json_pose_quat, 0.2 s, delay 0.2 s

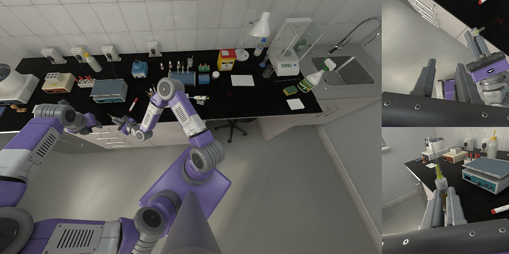R 582 -10 211, 96 24 -14, 24 -97 0, 11. L 521 74 339, 31 -4 -95, -35 -94 -7, 34. Camera 9 -44 900, 27 -31 -91, -75 -66 0
{"right": {"position": [0.582, -0.010, 0.211], "rotation": [0.079, -0.749, -0.094, -0.651], "gripper": 0.011}, "left": {"position": [0.521, 0.074, 0.339], "rotation": [0.007, -0.971, 0.180, -0.158], "gripper": 0.034}}

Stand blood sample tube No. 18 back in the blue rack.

{"right": {"position": [0.605, -0.109, 0.211], "rotation": [0.028, -0.755, -0.035, -0.654], "gripper": 0.000}, "left": {"position": [0.475, 0.105, 0.355], "rotation": [0.010, -0.941, 0.158, -0.298]}}
